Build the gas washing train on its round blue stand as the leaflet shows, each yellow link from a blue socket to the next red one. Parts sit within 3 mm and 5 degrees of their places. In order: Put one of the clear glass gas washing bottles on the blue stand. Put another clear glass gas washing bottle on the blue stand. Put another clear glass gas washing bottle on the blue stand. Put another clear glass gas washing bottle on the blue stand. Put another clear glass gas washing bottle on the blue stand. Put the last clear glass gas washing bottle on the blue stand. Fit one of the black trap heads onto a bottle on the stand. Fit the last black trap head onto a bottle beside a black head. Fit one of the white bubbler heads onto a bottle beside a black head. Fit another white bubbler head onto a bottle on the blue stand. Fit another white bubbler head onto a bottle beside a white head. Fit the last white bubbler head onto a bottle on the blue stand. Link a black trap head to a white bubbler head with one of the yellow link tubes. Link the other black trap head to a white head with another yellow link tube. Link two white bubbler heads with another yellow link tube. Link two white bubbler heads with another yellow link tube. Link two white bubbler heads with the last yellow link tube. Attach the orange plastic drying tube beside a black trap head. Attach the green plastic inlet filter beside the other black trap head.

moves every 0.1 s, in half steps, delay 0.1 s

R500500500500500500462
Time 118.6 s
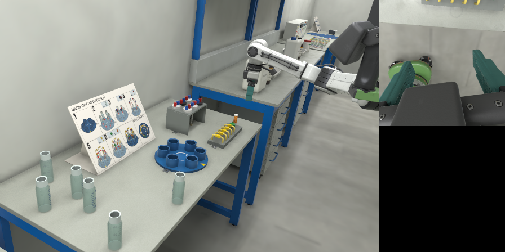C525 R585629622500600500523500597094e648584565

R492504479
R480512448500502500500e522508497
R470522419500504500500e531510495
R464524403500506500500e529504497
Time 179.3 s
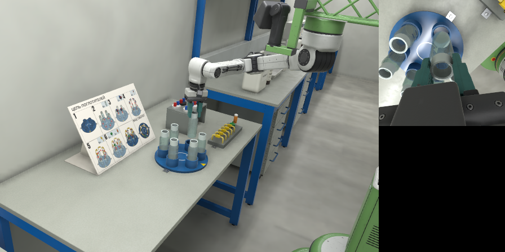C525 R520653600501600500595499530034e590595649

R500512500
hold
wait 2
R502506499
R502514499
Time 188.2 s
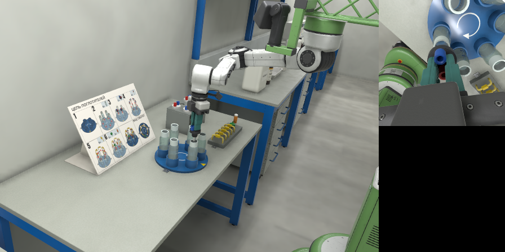C525 R521651564500600500447500585015e568587636

R502534499
R500532500
R500528500e504512499
R500522500e502506499
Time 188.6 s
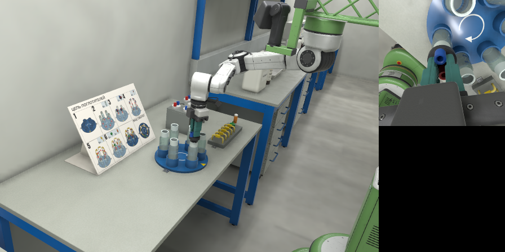C525 R521658564500600500447500585015e569591635

R502516499
R502510499
R500502500
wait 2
R500502500500500500517
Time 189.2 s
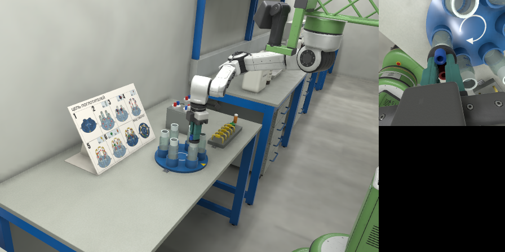C525 R521661563500600500447500585015e569593635

R500504500
R500502500
R500500500
R500496500
R500488500500500500509
R501466502
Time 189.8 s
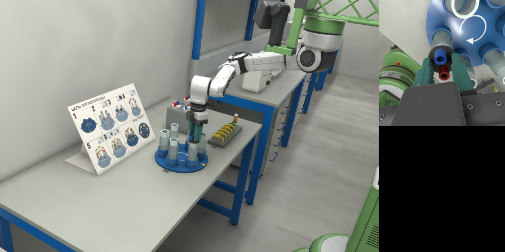C525 R521661563500600500447500585032e569593635

R501446509
R503442539500496500500
R506454574500492500500e542460549
R507472597500488500500e560468558
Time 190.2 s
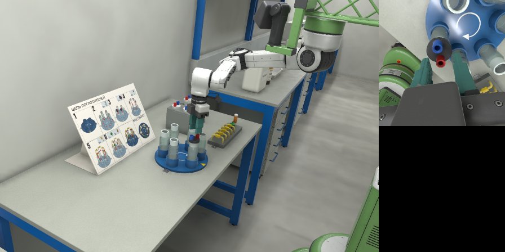C525 R522652567500600500446500584036e570588638

R509488606500486500500e569476557
R509500611500486500500e569480549
R509502611500486500500
R509504611500486500500
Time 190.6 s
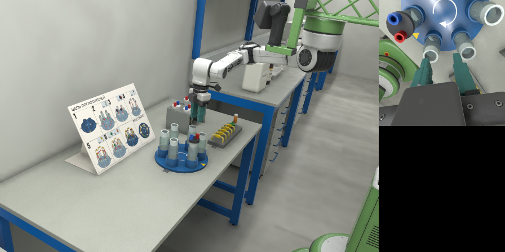C525 R523648585500600500440500580036e583582649

R509504611500486500500
R509504611500486500500
R508502612502486499500e553480524
R508502612502484499500e548478520
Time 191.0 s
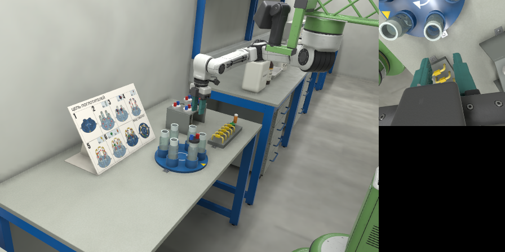C525 R524649608499600499432500573036e597580657

R508502612500484500500e546482517
R509504611500486500500e544490513
R509504611501486502500e537490511
R509504611500486500500
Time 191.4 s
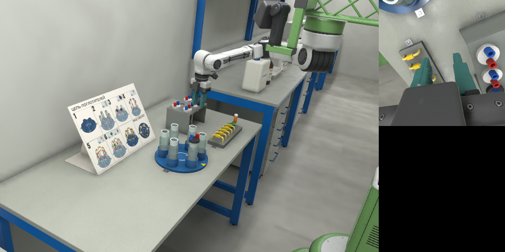C525 R526650634500600499424500564036e607576660

R509504611502486499500
R508504612502484499500
R508504609501484502500e510494503
R508506609501486502500
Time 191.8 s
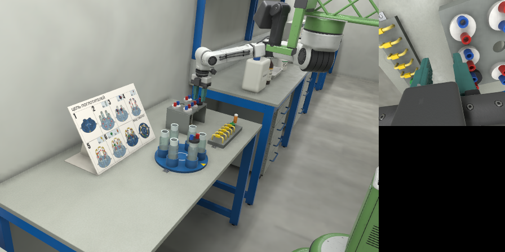C525 R527651658500600500417501556036e612575662

R509512606501488502500
R506524589500490500500
R506530564500492500500
R501522533
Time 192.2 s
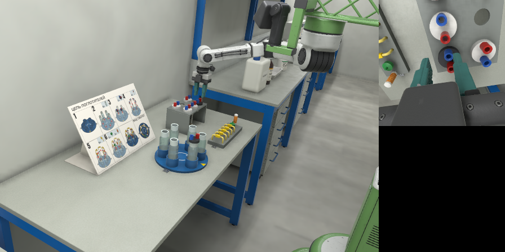C525 R529654679500600499412500548036e611577661

hold
R500500500
hold
hold
